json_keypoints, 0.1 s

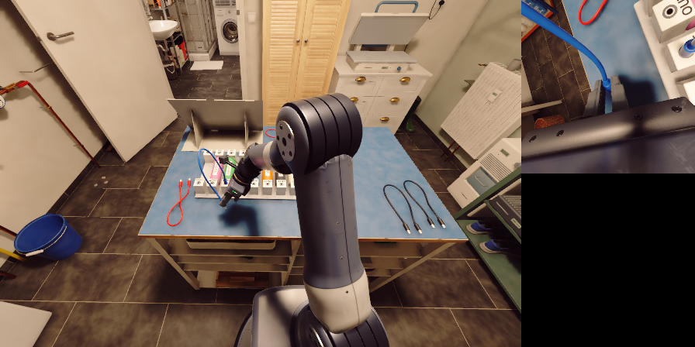R 430 294 94, -17 55 -82, 96 -9 -26, 12. Base. Camera 20 156 692, 68 1 -74, 2 -100 0
{"arm": {"points": [451.0, 227.8, 192.0, 414.9, 295.1, 98.0, 446.1, 292.3, 89.6]}, "base": [0.0, 0.0, 0.000]}

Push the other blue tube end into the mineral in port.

{"arm": {"points": [473.5, 206.0, 221.4, 445.3, 274.7, 126.5, 465.0, 272.8, 121.5]}, "base": [-0.2, 0.0, 0.000]}
